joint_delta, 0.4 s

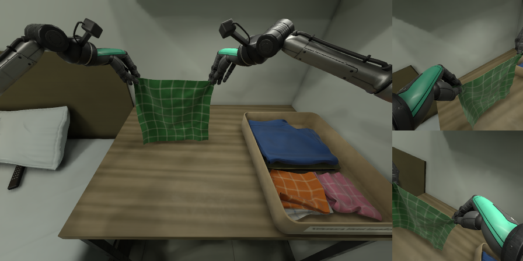R joints 99 40 -78 89 71 -50 49, 654 -56 1082, 17 41 -90, 95 16 26, 0, tips 12 47 124, 22 49 125, 2 50 127, -12 47 122, -27 49 109. L joints 78 51 -47 88 77 -60 24, 651 202 1082, 16 -41 -90, -95 17 -25, 0, tips 15 -47 123, 21 -55 127, 4 -50 125, -13 -47 121, -28 -49 109. Torso joints 226. Base. Head 0 32. Camera 153 0 1285, 76 0 -65, 0 -100 0

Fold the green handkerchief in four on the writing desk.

R476522493544460512540500t508538479i497477489m504486492r500500500l500500500 L459527501543489530516500t505468481i498524489m501510495l500500500 B500500500
